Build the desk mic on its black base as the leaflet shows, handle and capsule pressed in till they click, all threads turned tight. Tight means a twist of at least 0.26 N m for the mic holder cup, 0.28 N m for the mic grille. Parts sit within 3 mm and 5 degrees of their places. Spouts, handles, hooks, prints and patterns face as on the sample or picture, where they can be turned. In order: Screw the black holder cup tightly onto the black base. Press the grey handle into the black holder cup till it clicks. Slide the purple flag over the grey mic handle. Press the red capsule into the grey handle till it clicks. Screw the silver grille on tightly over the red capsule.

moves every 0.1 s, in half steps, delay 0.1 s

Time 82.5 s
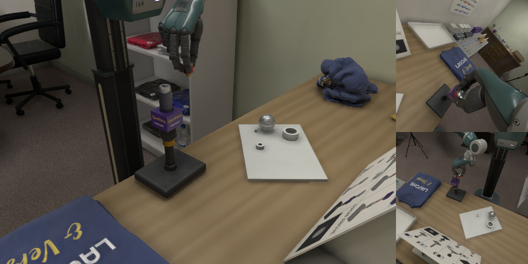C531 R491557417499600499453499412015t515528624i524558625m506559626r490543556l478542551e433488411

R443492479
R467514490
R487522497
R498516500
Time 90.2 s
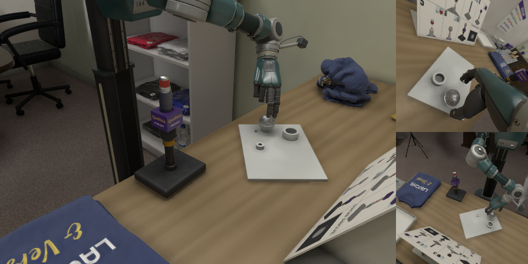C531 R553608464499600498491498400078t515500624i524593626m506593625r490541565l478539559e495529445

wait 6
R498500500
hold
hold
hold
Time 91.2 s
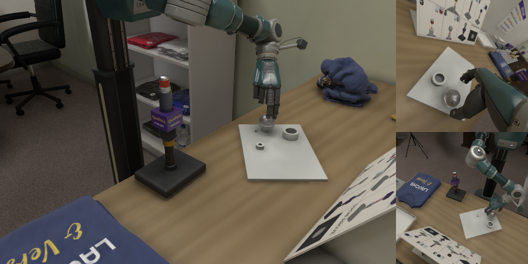C531 R553608464499600497491497400078t515500624i524593626m506593625r490541565l478539559e494530444

R495516503t500505500i500497500m500495500
R492534502
R494544501i500497500m500495500e496542507
R499544502t500504500i500497500m500495500e491548506
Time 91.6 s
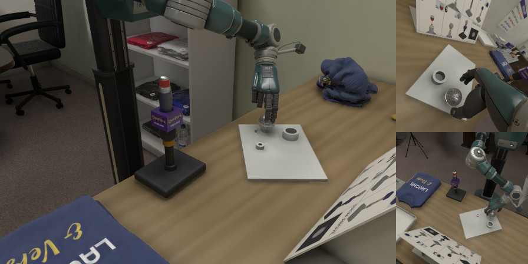C531 R552613464499600497491497400071t515504624i524590626m506589625r490541565l478539559e494532445

R499540502t500504500i500497500m500495500e494544510
R499532502t500504500i500497500m500495500e494534508
R499518502t500504500i500496500m500495500e495524505
R499506502t500504500m500495500e496510501
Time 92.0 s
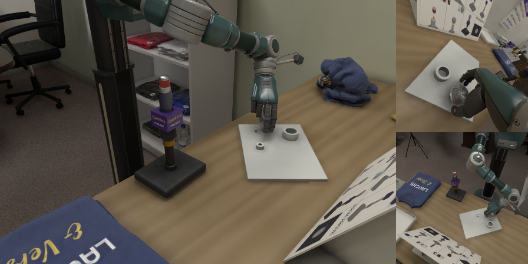C531 R552621464499600497491497400062t515508624i524587626m506583625r490541565l478539559e493541446

Rt500504500i500496500m500495500
Rt500504500i500496500m500495500
Rt500504500i500496500m500495500
Rt500504500i500495500m500495500
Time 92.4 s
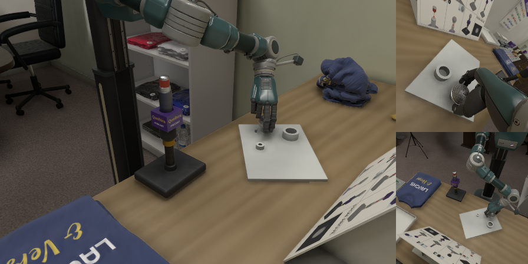C531 R552621464499600498491497400052t515513624i524582626m506577625r490541565l478539559e492542446

Rt500504500i500495500m500495500
Rt500499500i500495500m500499500
Ri500494500
Ri500494500m500501500
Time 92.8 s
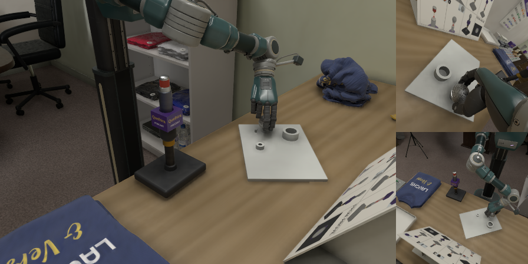C531 R552621464499600497491497400047t515514625i524576626m506575626r490541565l478539559e492542446

Ri500494500
Rt500505499i500498499m500498499
Rt501511499i499497499m500495499r500500499l501500499
Rt501517498i499495498m500493498r500500497l501501497
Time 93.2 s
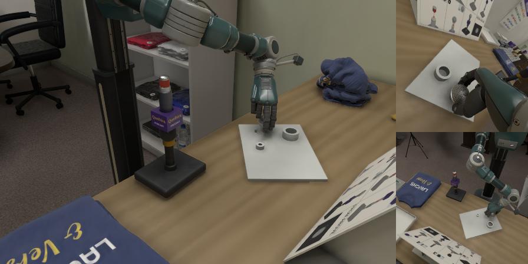C531 R552621464499600497491497400046t515513624i524573626m506574625r490541565l478539559e492542446

Ri499492498m500493498
Rt501515498i499491498m500493498r500500497
R499496502i499491499r500500497l500500498
R498476500l500500498
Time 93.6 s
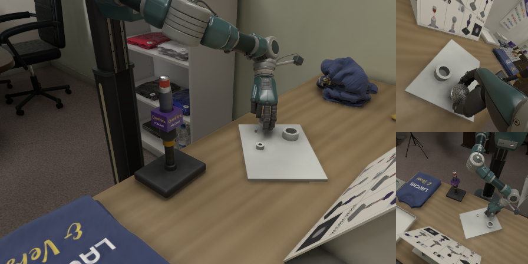C531 R552621464499600497491497400043t515515624i524573625m506573625r490541562l479540556e492542446

R498450499500496498500r500500497l500500498
R490420494500488498500r500500497l500501498
R478402487500480500500
R463388474500472502500r499501498l500501498
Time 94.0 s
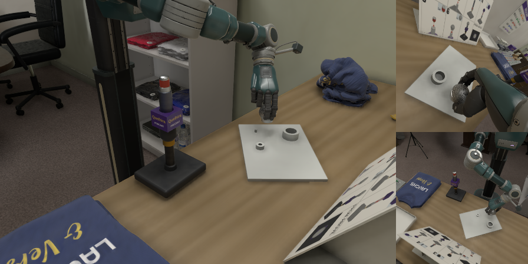C531 R551609463500600497497497400043t515515624i524573626m506573625r491541559l479540553e491536442

R448388464500466502500
R435392454500462500500
R428398450500460500500r500501499l500501499
R422406445500456500500
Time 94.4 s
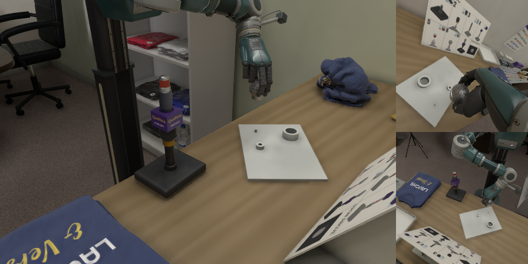C531 R540587455500600498521498402043t515515624i524573626m506573625r490541557l478541552e480519426

R418412442500454502500
R413418441500454502500
R411422440500454502500
R410428438498454500500
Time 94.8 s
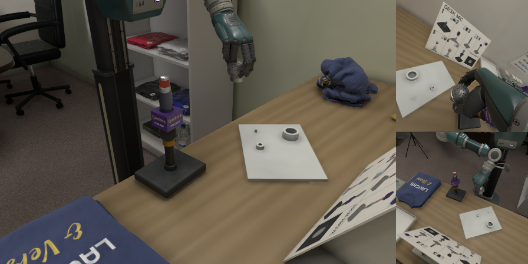C531 R522569442500600499551499414043t515515624i524573626m506573625r490542557l478542551e453506411

R407432435498454500500
R405438433500458500500
R402442432500460502500
R405450433500464502500
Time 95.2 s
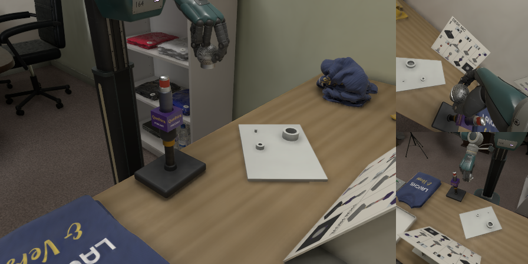C531 R503556429500600499575500434043t515515624i524573626m506573625r490542557l478542551e415504406

R412460435498470500500
R422476445498478500500
R437492454500484500500
R460510471500490502500
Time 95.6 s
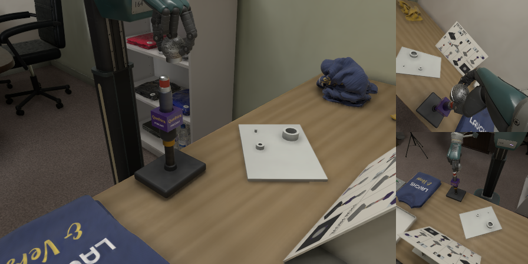C531 R485549416499600499587500450043t515515624i524573626m506573625r490542557l478542551e385512414

R478524487
R491522498
R499510502
hold
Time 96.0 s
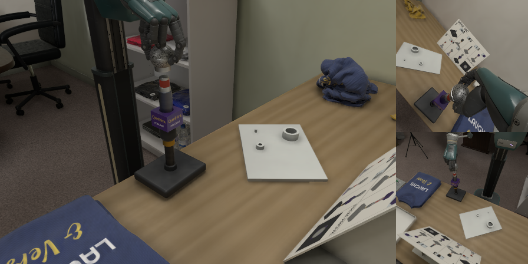C531 R481553413498600500588501453043t515515624i524573626m506573625r490542557l478542551e378515418

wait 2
R499502502
R501506504
R501510504500498498500
R501510504
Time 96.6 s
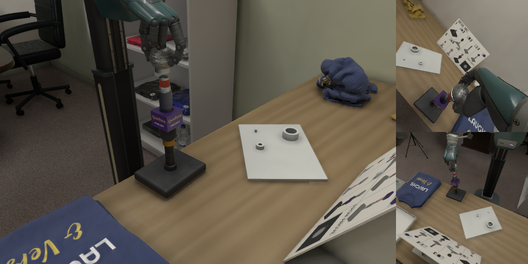C531 R481554413498600500588501453043t515515624i524573626m506573625r490542557l478542551e378515418

R501510504
R501510504
R501510504
R500510502
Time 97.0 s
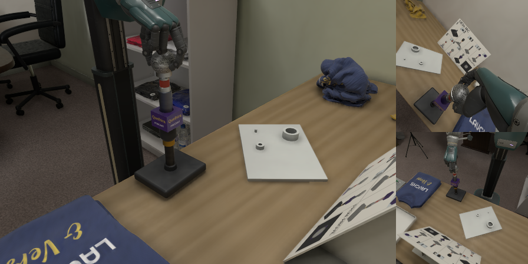C531 R481556413499600500589501454043t515515624i524573626m506573625r490542557l478542551e377516418

R499510502
R499510502
R499510504
R501510504
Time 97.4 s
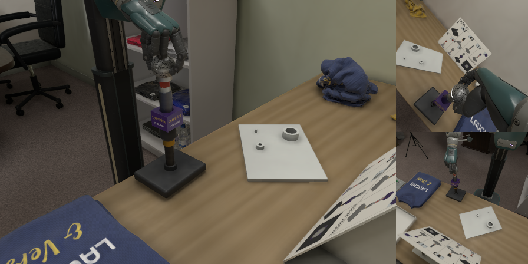C531 R481558413499600500589501454043t515515624i524573626m506573625r490542557l478542551e377516419

R501510504
R501510504
R499510504
R499510504
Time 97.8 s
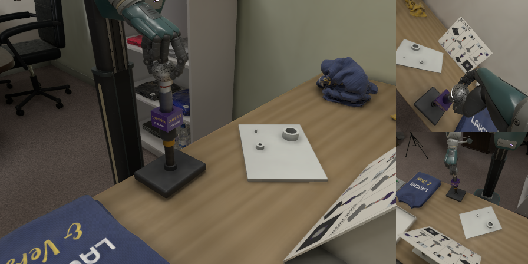C531 R481561413499600500589501454043t515515624i524573626m506573625r490542557l478542551e377516419

R499510502
R500510502
R501510504
R501510504
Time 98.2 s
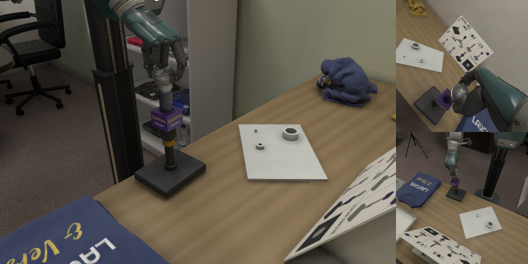C531 R481563413499600500589501454043t515515624i524573626m506573625r490542557l478542551e377517419

R500510506
R499498504
hold
hold
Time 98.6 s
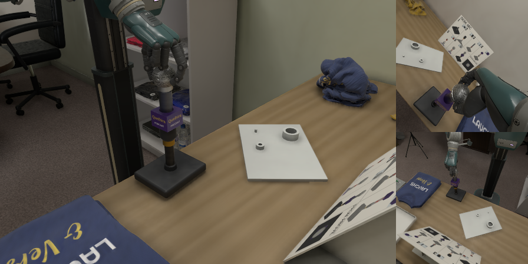C531 R481564412499600499589500454043t515515624i524573626m506573625r490542557l478542551e377517419

hold
hold
hold
hold
R499502504
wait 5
R501500504
R499498502
R497496505
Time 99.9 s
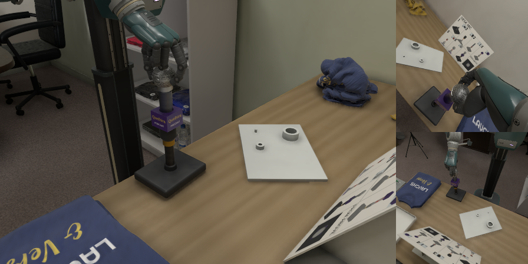C531 R481564412499600499589500454043t515515624i524573626m506573625r490542557l478542551e377517419

hold
R500500506
R499502504
R499504502
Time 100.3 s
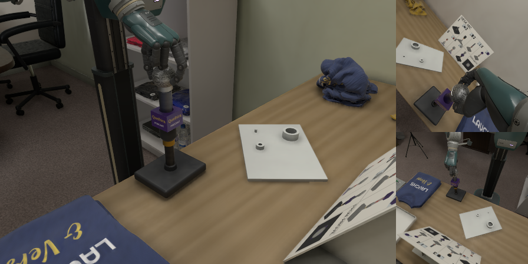C531 R481564412499600499589500454043t515515624i524573626m506573625r490542557l478542551e376517419

R499506502
Rt503515498r500501499
R499506502
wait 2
R501504504
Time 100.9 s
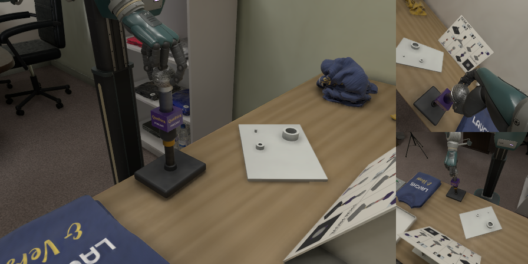C531 R481564412500600499589500454043t515515624i524573626m506573625r490543556l478542551e376517419

hold
R499502502500500502500
R499502502500498502500
hold
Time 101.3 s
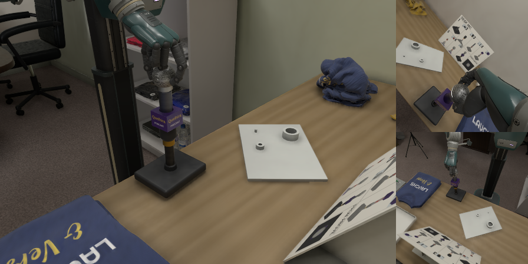C531 R481564412499600500589501454043t516515624i524573626m506573625r490543556l478542551e376517419

R501504506
R501502506
R501500504
R501500504
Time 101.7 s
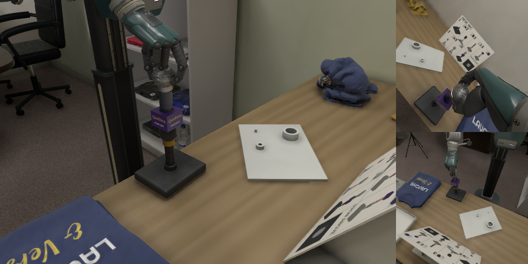C531 R481564412499600500589501455043t516515624i524573626m506573625r490543556l478542551e377517419

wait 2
R501502504
R501504504
hold
R500502502t501515498m500494499
R499500502
hold
R499502504
R499504504
hold
R499504502
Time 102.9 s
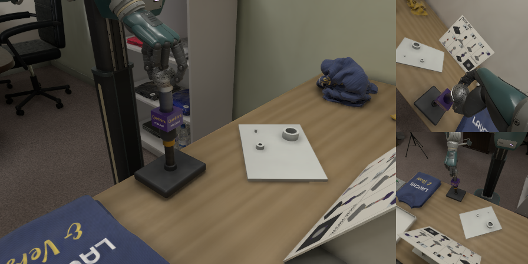C531 R481564412499600500589501455043t515515624i524573626m506572625r490543556l478542551e377517419

R499502502
R497500503
R495500503
R495498505
hold
R499500504
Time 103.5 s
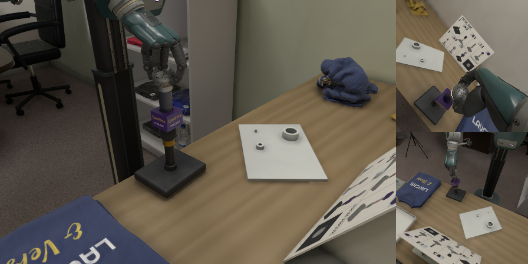C531 R481564412499600500589501455043t516516624i524574626m506573625r490543556l478542551e376517419

R501502504
R501504504
hold
R499506502
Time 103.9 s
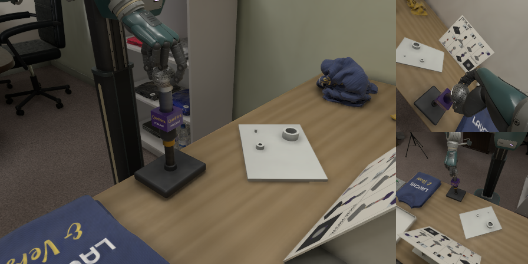C531 R481564412499600499589501455043t516516624i524574626m506573625r490543556l478542551e376517419

R499504504
R498502509
R499502504
R500502502
hold
